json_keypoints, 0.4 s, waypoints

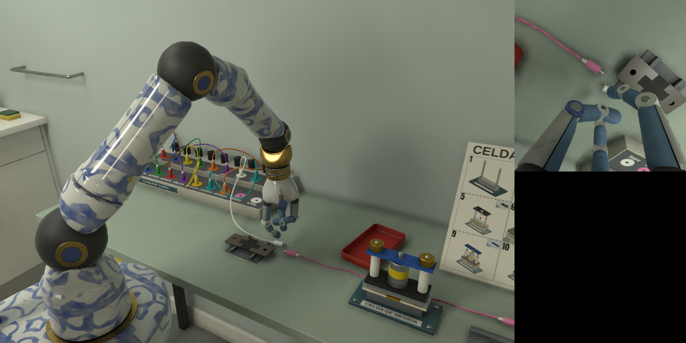R 518 -141 52, 1 -7 -100, -8 99 -7, 24, tips 0 22 120, 17 10 146, -17 9 146. Base. Camera -259 -603 626, 75 52 -41, 55 -83 -5
{"arm": {"points": [516.9, -132.5, 171.3, 519.4, -163.4, 53.3, 515.8, -119.5, 50.0], "thumb": [0.0, 21.6, 119.8], "index": [16.7, 9.9, 146.4], "middle": [-16.8, 9.3, 146.3]}, "base": [0.0, 0.0, 0.000]}

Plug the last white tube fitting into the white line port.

{"arm": {"points": [518.5, -134.5, 138.3, 521.1, -164.0, 19.9, 517.9, -119.7, 17.2], "index": [16.6, 9.9, 146.4], "middle": [-17.0, 8.9, 145.8]}, "base": [0.0, 0.2, 0.000]}
